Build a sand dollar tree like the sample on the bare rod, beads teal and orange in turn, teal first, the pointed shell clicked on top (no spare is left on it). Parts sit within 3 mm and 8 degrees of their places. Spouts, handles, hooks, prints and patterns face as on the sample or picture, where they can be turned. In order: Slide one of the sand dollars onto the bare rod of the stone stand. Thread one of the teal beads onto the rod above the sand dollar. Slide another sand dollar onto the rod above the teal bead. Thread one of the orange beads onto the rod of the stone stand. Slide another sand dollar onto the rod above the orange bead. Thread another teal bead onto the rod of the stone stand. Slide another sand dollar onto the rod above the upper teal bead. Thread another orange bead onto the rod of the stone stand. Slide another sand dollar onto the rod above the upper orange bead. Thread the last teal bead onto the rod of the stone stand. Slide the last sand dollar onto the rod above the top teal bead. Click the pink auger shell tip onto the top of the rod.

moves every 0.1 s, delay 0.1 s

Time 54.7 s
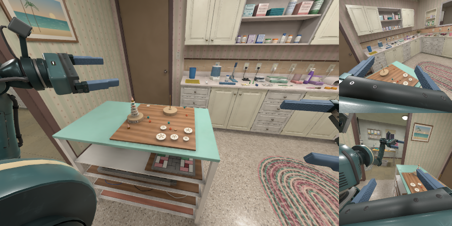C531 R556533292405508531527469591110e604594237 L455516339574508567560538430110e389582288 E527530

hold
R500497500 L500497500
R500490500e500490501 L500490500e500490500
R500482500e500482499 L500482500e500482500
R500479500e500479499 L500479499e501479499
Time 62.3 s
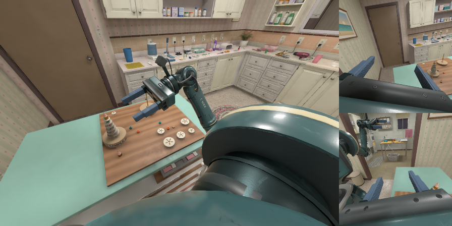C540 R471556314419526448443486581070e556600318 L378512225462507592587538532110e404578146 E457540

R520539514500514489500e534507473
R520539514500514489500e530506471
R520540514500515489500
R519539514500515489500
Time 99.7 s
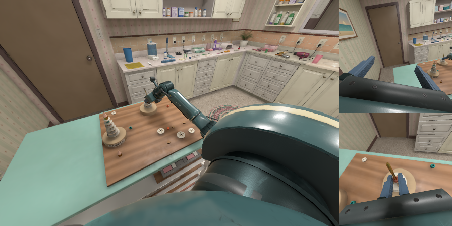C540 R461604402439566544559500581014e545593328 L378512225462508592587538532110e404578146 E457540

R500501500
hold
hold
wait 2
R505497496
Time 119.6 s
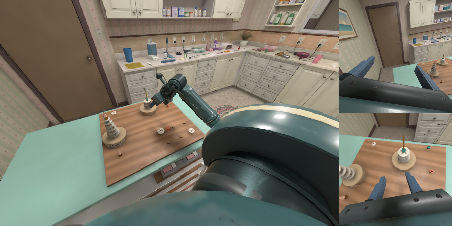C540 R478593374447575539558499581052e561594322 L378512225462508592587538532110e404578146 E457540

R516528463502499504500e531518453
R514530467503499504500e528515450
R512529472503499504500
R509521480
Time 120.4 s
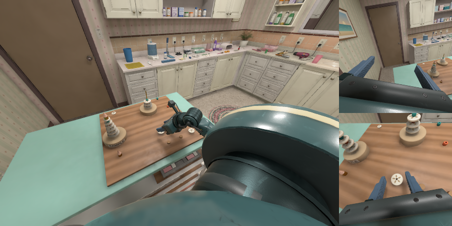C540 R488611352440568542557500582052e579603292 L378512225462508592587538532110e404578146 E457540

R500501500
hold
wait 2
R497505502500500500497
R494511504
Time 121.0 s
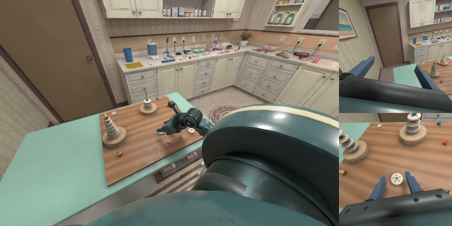C540 R488611352440568542557500582052e579603292 L378512225462508592587538532110e404578146 E457540

R494516504500500501497
R495519503
R498515501
R499508500
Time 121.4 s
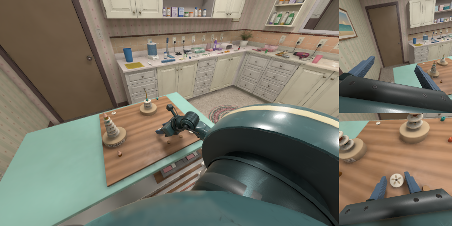C540 R485617353439568541557500582048e577604290 L378512225462508592587538532110e404578146 E457540

R500504500
R500502500
hold
hold
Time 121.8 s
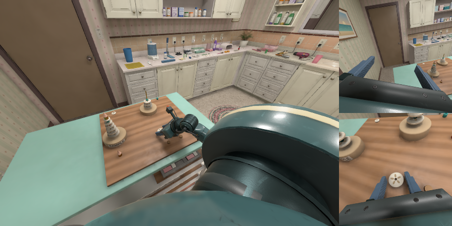C540 R485620353439568542557500582048e577605289 L378512225462508592587538532110e404578146 E457540

R500500500500499500497
hold
R500500500500500500497
R500500500500501500497
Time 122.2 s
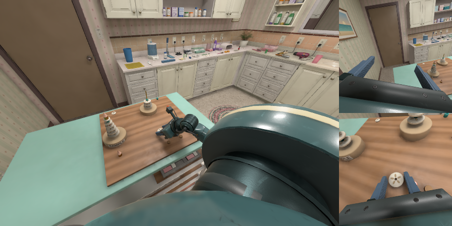C540 R485620353439568541556500583044e578604289 L378512225462508592587538532110e404578146 E457540

R500500500
R500500500500500500497
hold
R500500500500500500497
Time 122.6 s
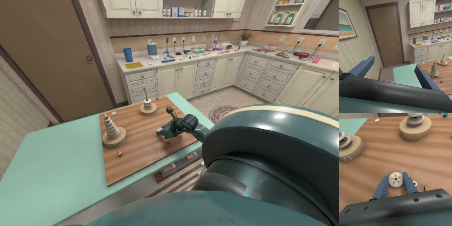C540 R485620353439568541557500582037e577605289 L378512225462508592587538532110e404578146 E457540

hold
R500500500500500500497
hold
R500500500500500500497
R500497500
R500492500500499500500
R499484504
R497477511500498500500
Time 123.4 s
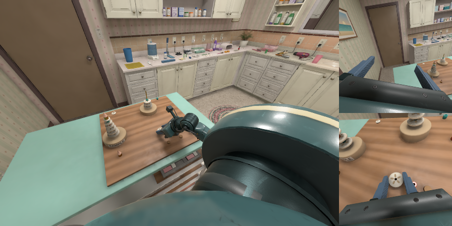C540 R485618353439568541556500583037e578604290 L378512225462508592587538532110e404578146 E457540

R494473519501496502500
R491471528502494503500
R489471535502493504500
R488472537502493504500
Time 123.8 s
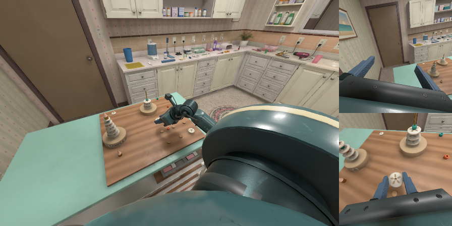C540 R481604366433565537549500587037e574599306 L378512225462508592587538532110e404578146 E457540

R488473537502494503500
R488473537501494501500
R488474537500493499500e477481536
R488474538499493497500e473479536
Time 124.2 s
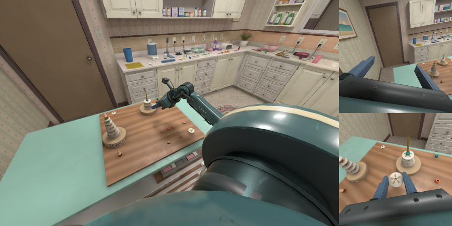C540 R476592382429563531540500592037e566592322 L378512225462507592587538532110e404578146 E457540

R489475536498494496500e472477534
R490476533499495496500
R491481526499496497500
R494487516499497499500
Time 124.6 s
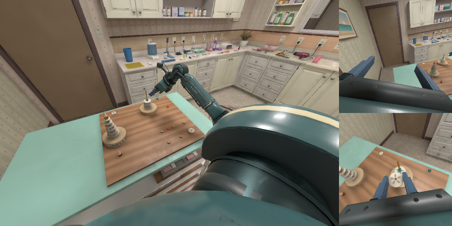C540 R472583395430567524533500595037e557583333 L378512225462508592587538532110e404578146 E457540

R497493508
R499497504
R500499502
hold
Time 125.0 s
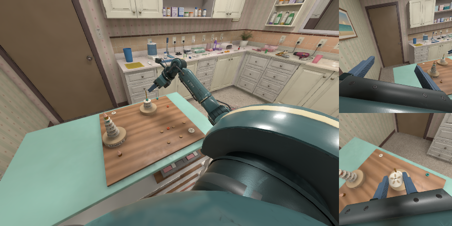C540 R471581399430568522531501595037e552579337 L378512225462508592587538532110e404578146 E457540

hold
R500500500
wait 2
R493501502500500499500
R486501504
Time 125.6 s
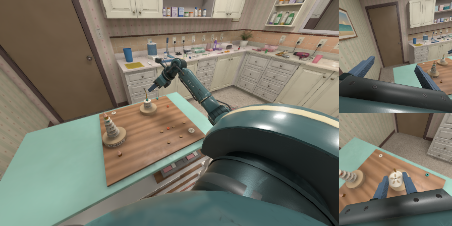C540 R470580399430568522531501595037e552579337 L378512225462508592587538532110e404578146 E457540

R480502505
R479503506
R485504505
R492505502
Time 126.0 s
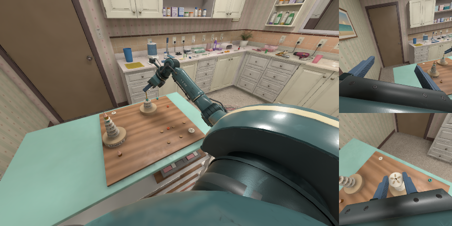C540 R462582401431569522531500595037e545578339 L378512225462508592587538532110e404578146 E457540

R498507501
R500509500
R500514500
R500520500
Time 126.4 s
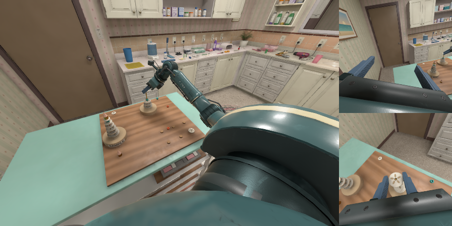C540 R461586402431569522531500595037e544580338 L378512225462508592587538532110e404578146 E457540

R500526500
R500527500e501512492
R500520499e500510493
R500510500
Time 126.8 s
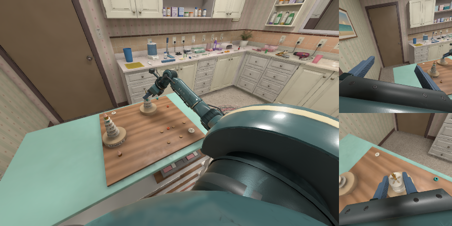C540 R461596401431569522531500595037e545583336 L378512225462508592587538532110e404578146 E457540

R501504500
R500503500500499500514
hold
R500500500500500500500
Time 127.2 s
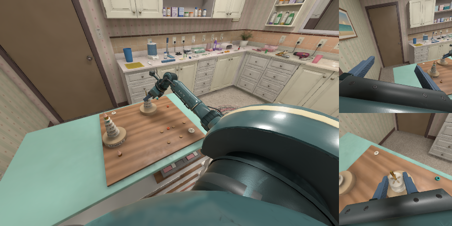C540 R461598401430568522530500595044e545585335 L378512225462508592587538532110e404578146 E457540

hold
hold
hold
R506497498
R514495496500502500500
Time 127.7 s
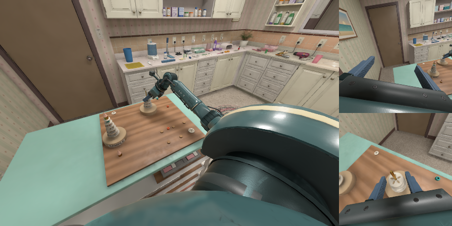C540 R461598401430568522530500595051e546585335 L378512225462508592587538532110e404578146 E457540

R524497497500504500500
R531501500501507501476
R534507505501512502500
R533513509501516502500
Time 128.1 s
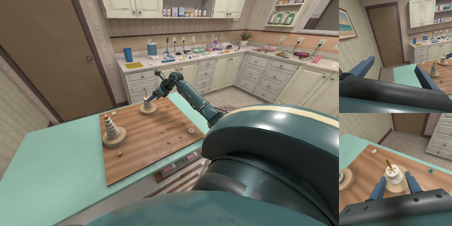C540 R471597401432568527536500593049e554586332 L378512225462508592587538532110e404578146 E457540

R532518512501518501500e520512482
R533521513501519501500
R533522513501519502500
R531520512502518502500
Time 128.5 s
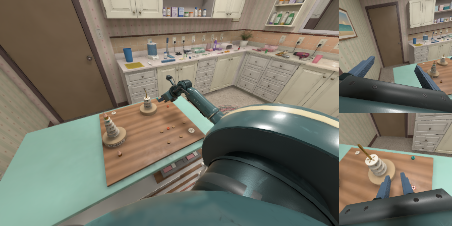C540 R487605406441565547562500578027e565591323 L378512225462508592587538532110e404578146 E457540

R523516509502513501500
R514510506501508500500
R508505504500505500500
R504503502
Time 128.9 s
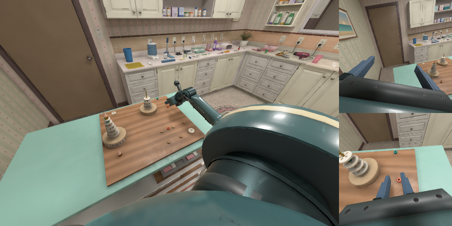C540 R495611409449563558574500567027e567594319 L378512225462508592587538532110e404578146 E457540

hold
hold
hold
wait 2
R497505502500500500497
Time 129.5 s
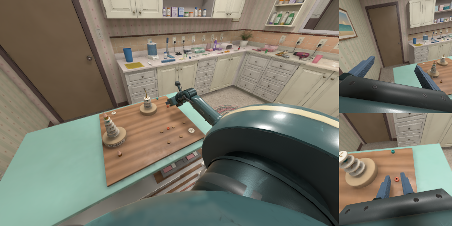C540 R496612410450563559576500565027e568594319 L378512225462508592587538532110e404578146 E457540

R495511505
R495516505
R496518504
R498514502
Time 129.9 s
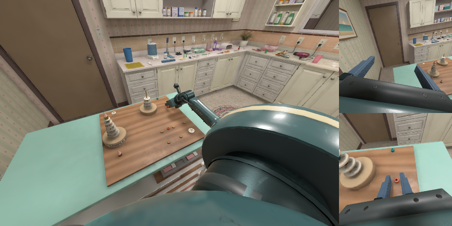C540 R495617412450563559576500565024e565595319 L378512225462508592587538532110e404578146 E457540

R500508500
R500504500
R500503500
hold
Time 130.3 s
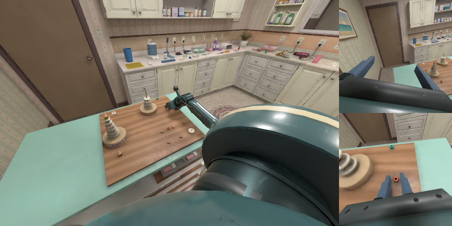C540 R494620412449563559576500565024e564596318 L378512225462508592587538532110e404578146 E457540

hold
R500500500500500500497
hold
R500500500500500500497
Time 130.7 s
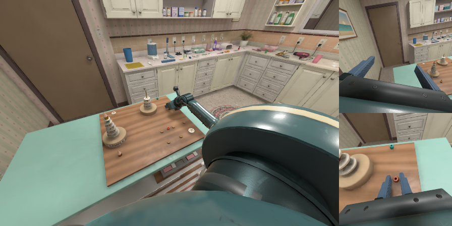C540 R494621412450563559576500565021e564596318 L378512225462508592587538532110e404578146 E457540

R500500500500500500497
R500500500500500500497
R500500500500500500497
R500500500500500500497
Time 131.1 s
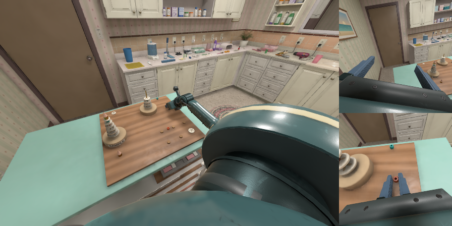C540 R494621412450563559576500565015e564596318 L378512225462508592587538532110e404578146 E457540

R500500500500500500497
hold
R500500500500500500497
R500499500
R500495500
R499488500
R496479498500499500500
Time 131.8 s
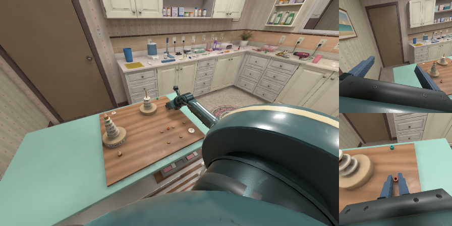C540 R494619412450563559576500565015e564596319 L378512225462508592587538532110e404578146 E457540

R490472495500498500500
R482467491500497500500e493495509
R476465488500496500500e489495511
R473464487500495500500e488493513
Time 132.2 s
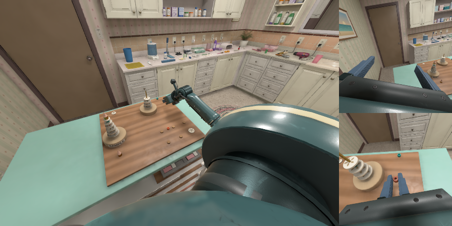C540 R488606409448563557573500568015e563594321 L378512225462508592587538532110e404578146 E457540

R472464486500495500500e486492514
R471465485500495500500e484492514
R472466485499495500500e482491514
R473467487500495501500
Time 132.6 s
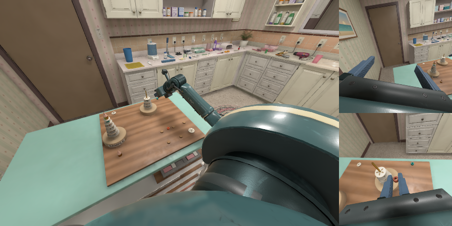C540 R476591403444564553568499573015e557590327 L378512225462508592587538532110e404578146 E457540

R477471488500495501500
R484480492
R491489496500498500500
R495495498
